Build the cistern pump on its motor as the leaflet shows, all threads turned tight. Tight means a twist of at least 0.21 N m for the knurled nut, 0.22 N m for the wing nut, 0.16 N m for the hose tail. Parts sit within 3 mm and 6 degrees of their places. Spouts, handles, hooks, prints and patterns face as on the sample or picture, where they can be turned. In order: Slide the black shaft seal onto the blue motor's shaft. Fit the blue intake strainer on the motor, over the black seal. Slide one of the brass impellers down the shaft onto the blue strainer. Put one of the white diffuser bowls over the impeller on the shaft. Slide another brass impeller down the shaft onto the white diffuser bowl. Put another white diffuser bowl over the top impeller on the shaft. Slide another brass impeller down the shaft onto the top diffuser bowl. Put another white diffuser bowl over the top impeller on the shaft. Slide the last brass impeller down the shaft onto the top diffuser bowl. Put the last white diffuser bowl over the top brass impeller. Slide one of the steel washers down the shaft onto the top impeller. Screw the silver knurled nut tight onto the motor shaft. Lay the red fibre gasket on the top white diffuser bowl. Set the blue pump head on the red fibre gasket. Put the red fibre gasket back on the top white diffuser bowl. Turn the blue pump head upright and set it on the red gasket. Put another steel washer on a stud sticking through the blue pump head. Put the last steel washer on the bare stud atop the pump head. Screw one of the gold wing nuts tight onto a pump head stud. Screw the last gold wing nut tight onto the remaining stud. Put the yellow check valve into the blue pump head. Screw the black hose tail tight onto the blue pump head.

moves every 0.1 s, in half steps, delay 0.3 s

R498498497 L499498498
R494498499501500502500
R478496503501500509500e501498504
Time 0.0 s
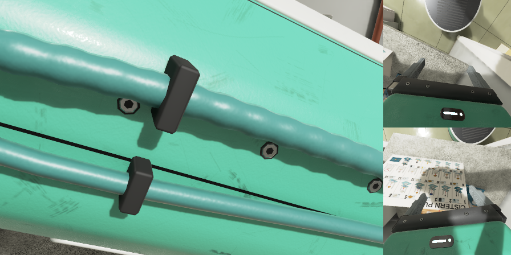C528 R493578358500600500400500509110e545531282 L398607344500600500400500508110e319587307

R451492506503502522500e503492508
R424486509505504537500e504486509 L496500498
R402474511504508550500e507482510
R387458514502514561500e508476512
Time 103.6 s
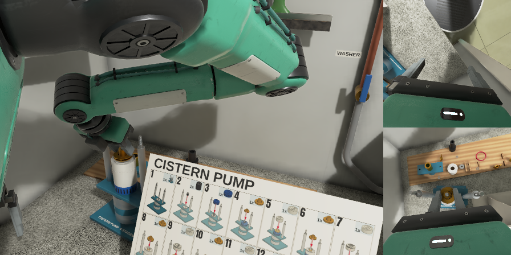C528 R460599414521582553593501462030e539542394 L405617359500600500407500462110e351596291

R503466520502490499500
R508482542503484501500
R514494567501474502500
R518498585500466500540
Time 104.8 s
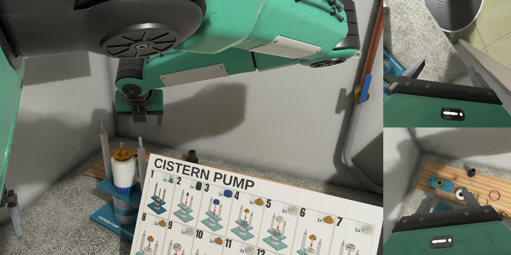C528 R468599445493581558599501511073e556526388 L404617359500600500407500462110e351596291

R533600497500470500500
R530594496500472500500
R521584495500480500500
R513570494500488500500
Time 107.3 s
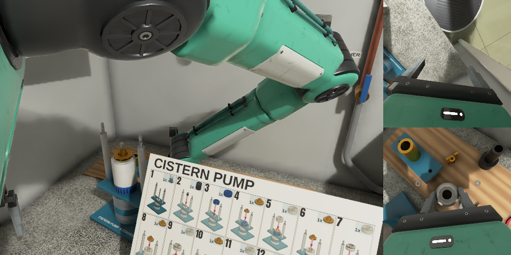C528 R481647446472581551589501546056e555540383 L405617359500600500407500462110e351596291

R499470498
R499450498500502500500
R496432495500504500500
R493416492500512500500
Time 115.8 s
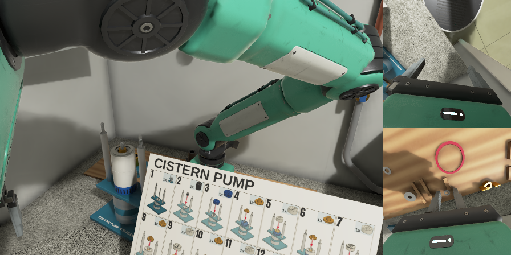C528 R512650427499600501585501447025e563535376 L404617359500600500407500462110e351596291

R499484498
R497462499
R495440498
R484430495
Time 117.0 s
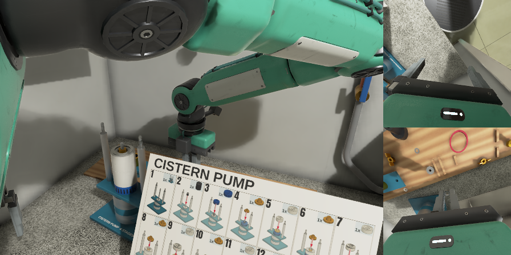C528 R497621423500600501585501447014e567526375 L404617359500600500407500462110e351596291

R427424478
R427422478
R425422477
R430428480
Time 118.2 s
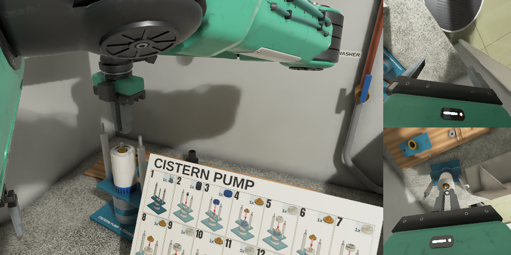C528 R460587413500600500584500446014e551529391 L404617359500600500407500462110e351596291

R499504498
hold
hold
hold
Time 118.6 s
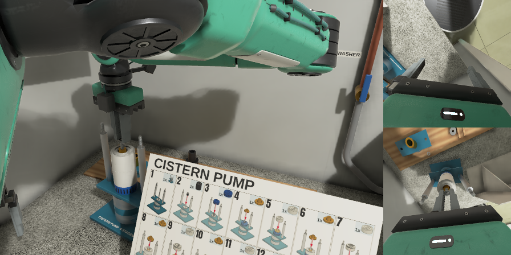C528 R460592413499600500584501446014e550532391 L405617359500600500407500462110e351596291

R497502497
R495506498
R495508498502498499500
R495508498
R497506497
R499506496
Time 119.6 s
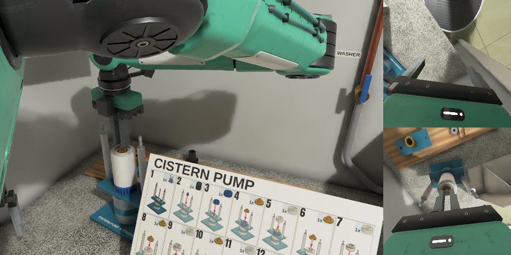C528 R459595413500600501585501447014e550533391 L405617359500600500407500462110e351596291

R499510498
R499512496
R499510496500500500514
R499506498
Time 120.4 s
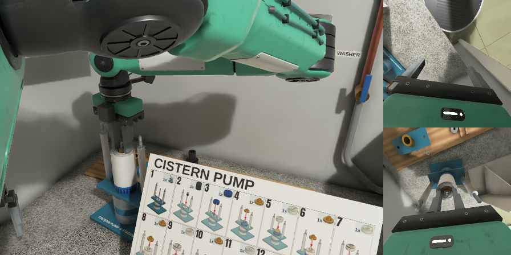C528 R459598413500600501585501447028e549534390 L405617359500600500407500462110e351596291

R499470498500502500500
R505450502500510500500e506474506
R514436510500518500500
R523428518500526500500
R529432522500534500500
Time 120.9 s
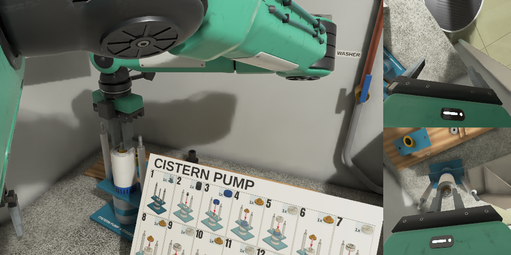C528 R459595413500600501584501446028e550533391 L405617359500600500407500462110e351596291

R532448525500538500500
R532468525500538500500
R532498525500536500500
R532526525500536500516
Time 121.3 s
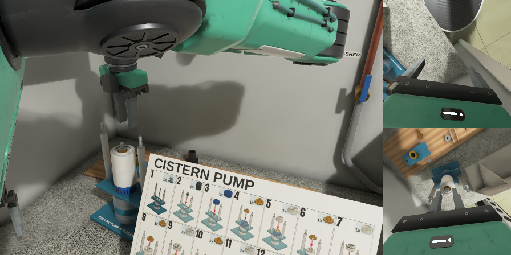C528 R464582416500600501573501432028e554526390 L405617359500600500407500462110e351597291

R534552524500538500500
R534570524500540500500
R534578524500538500500
R532578525502538499500
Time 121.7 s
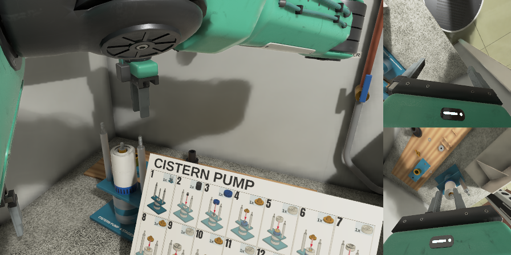C528 R472582423499600500549501413044e558525386 L405617359500600500407500462110e351597291

R534578524502538499500
R533578523500538500500
R533578523500538500500
R534576524502538499500
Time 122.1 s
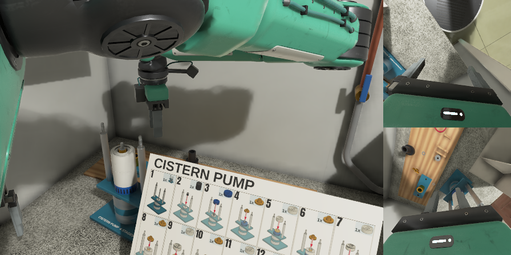C528 R478597429499600500525501403044e559528384 L405617359500600500407500462110e351597291

R534576524502538499500
R534576524502538499500e486524503
R531580523502538499500
R531578523502536499500
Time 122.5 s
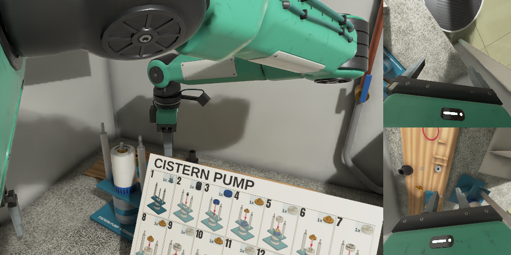C528 R485614435499600500497500400044e559533382 L405617359500600500407500462110e351597291

R524576515500526500500
R514566510500516500500
R504550501
R501532497502502499500
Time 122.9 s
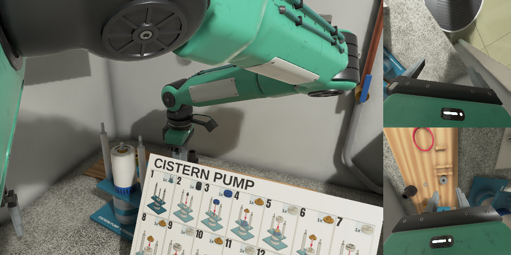C528 R493633441499600501467500406044e555540382 L405617359500600500407500462110e351597291

R499516498
hold
R499496498
hold
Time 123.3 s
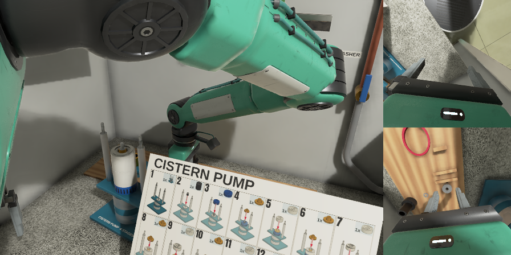C528 R494643442499600501462500407044e552544382 L405617359500600500407500462110e351597291

R499498498
R501504497
R501510496
R501516496
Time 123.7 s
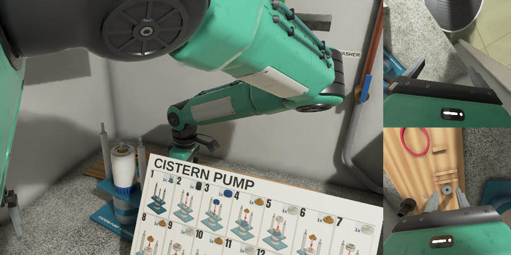C528 R494644442499600501463501407044e552545382 L405617359500600500407500462110e351597291

R499520498
R499518498
R499510496
R499504498
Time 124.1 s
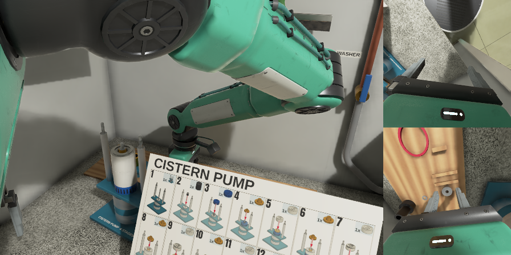C528 R494646442499600501463501407044e551546382 L405617359500600500407500462110e351597291

hold
hold
R499496496500502500460
R499496496500502500460
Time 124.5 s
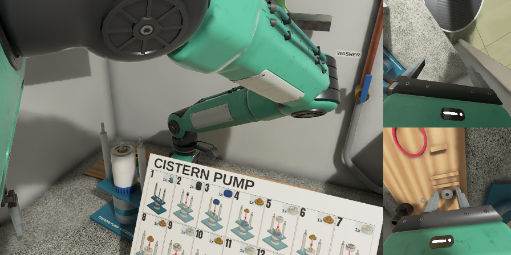C528 R494649442499600501463501407044e550547382 L405617359500600500407500462110e351597291

R499496498500500500467
R499498498
R499496498
R499484498
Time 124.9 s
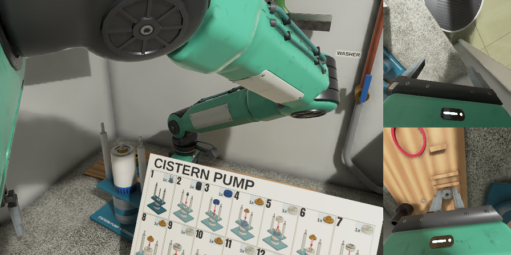C528 R494649442499600501462500408027e550547382 L405617359500600500407500462110e351597291

R499468498
R497448497500496500500
R491434492500492500500
R485430488500482500500
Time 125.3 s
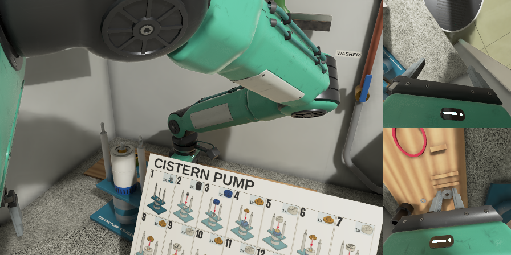C528 R494647442499600501462500407026e551546382 L405617359500600500407500462110e351597291

R477434482500470500500e513468506
R473442477499464498500
R471450476499462498500
R471454476498462501500
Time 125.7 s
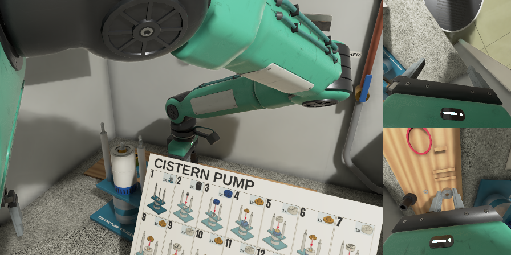C528 R493636441499600501469501405026e555541382 L405617359500600500407500462110e351597291

R473454476498462501500
R473454476500462500500
R471454476500460500500
R470456474500462500500
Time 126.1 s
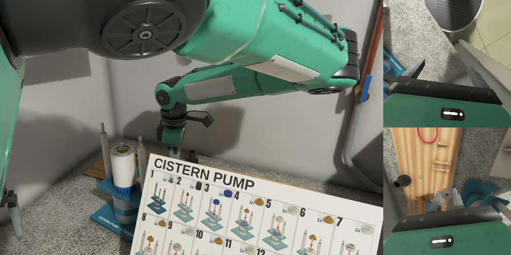C528 R487624435500600500499500400026e557535383 L404617359500600500407500462110e351596291

R471454476500462500500
R473454476500462500500
R473454476500462500500
R471454476500462500500
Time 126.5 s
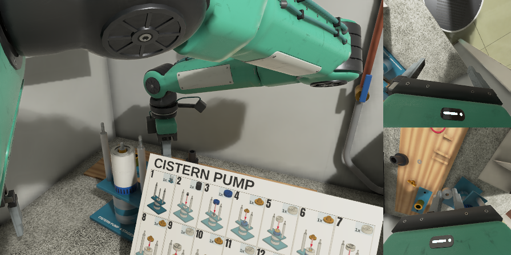C528 R481615431500600501527501404026e557533384 L405617359500600500407500462110e351596291

R470456474498462501500
R470456474498462501500
R473454476500462500500
R473454476500462500500
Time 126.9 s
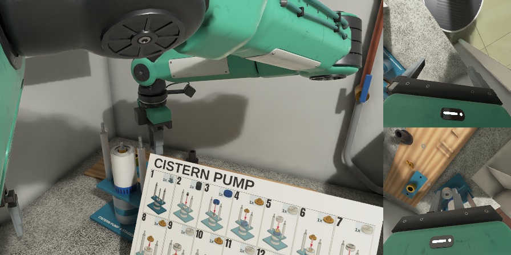C528 R476607426500600501550501414026e557531385 L405617359500600500407500462110e351596291

R471454476500462500500
R470454474500460500500
R470454474500460500500
R471456476500462500500e487488517
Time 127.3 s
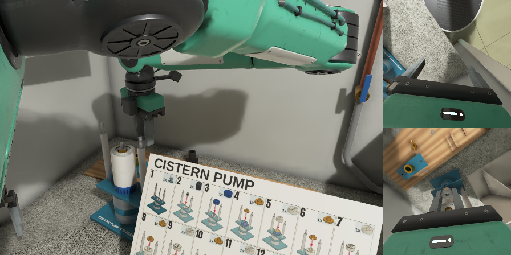C528 R470597421500600500575500434026e555529387 L405617359500600500407500462110e351596291

R473460476500464500500
R473472477500466500500
R476488481500470500500
R484512484500478500500
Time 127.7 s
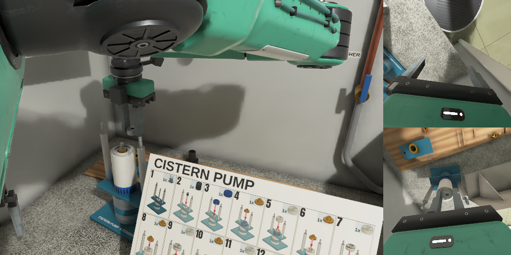C528 R464587416500600500591500458026e553527391 L405617359500600500407500462110e351596291

R490530489500488500500
R496532493
R499520496
R501508497
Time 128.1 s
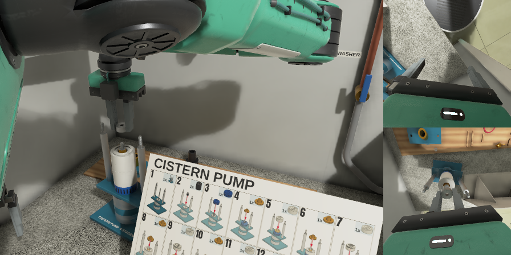C528 R460586413500600500597500475026e551528392 L404617359500600500407500462110e351596291

hold
hold
hold
R497502497
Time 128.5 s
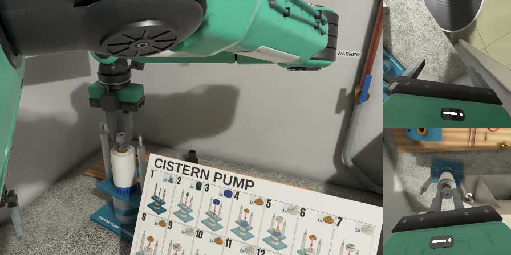C528 R460591412500600500597500477026e550530392 L405617359500600500407500462110e351596291

R495506498500498500500
R497508497
R499508496
R499508496
R499506498
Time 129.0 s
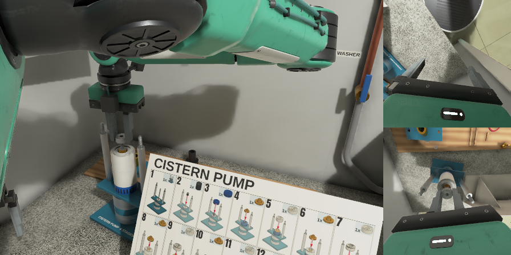C528 R459592412500600500597500478026e550530392 L405617359500600500407500462110e351596291

hold
hold
R499498496502500499500
hold
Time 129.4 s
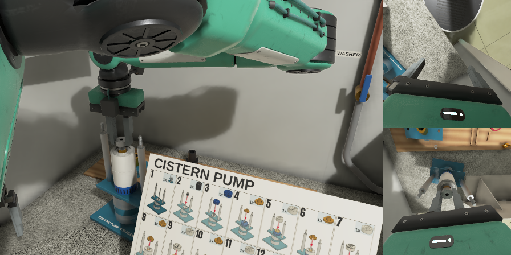C528 R459594413500600500598500478026e550531392 L405617359500600500407500462110e351596291

hold
hold
hold
hold
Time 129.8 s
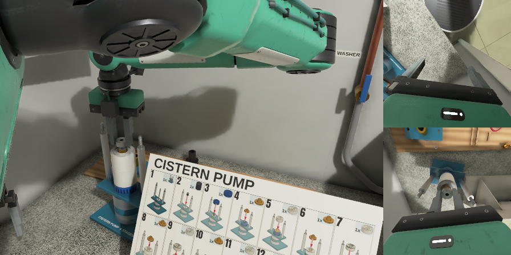C528 R459595412500600501598500478026e550531392 L405617359500600500407500462110e351596291

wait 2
R499498496500456500500
R499498496500410500500
R497498499500392500500
R497498499501392502500
R499498498501392502500
R499496498500394500500
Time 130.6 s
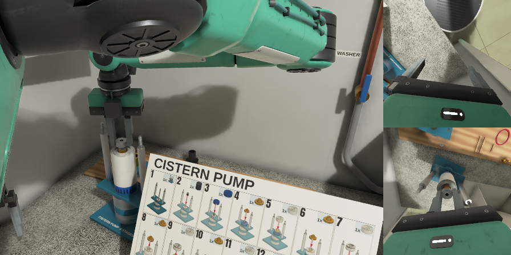C528 R459595412500600501600500510026e550530392 L405617359500600500407500462110e351596291

R499496496500412500500e496486508
R499498496500436500500
R499500498500466500500
R499504498
